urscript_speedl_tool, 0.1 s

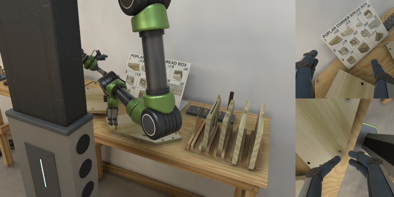R -144 592 1022, 0 100 0, -7 0 -100, 18, tips 0 -18 145, 12 17 146, -12 17 146. L -211 422 1319, 67 40 63, 39 54 -75, 126, tips 0 75 145, 12 -74 147, -12 -74 147. Base. Camera 654, 1 42 91, 100 -2 0

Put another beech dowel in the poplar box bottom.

speedl(in_tool([0.052, -0.039, -0.001, -0.03, 0.08, 0.09]), a=5) # right
rq_move(218) # right
set_thumb([0.000, 0.000, 0.000]) # right
set_index([0.000, 0.000, 0.000]) # right
set_middle([0.000, 0.000, 0.000]) # right
speedl(in_tool([0.000, 0.000, 0.000, 0.00, 0.00, 0.00]), a=5) # left
rq_move(0) # left
set_thumb([0.000, 0.000, 0.000]) # left
set_index([0.000, 0.000, 0.000]) # left
set_middle([0.000, 0.000, 0.000]) # left
set_base([0.000, 0.000, 0.00])
